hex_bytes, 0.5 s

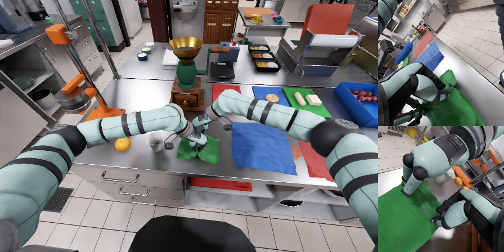R 38 508 383, 0 100 0, -100 0 5, 0, tips 12 28 105, 18 40 105, 2 41 105. L 34 508 301, 1 100 0, -100 1 4, 0, tips 11 -28 105, 14 -42 105, 4 -40 106. Base. Head 6 46. Camera 1424, -1 77 64, 100 1 0

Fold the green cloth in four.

8019035B6800800800FFF80080080080080080080080080080690E5BD8038137FFFFF800800800800800800800800800800800800800800
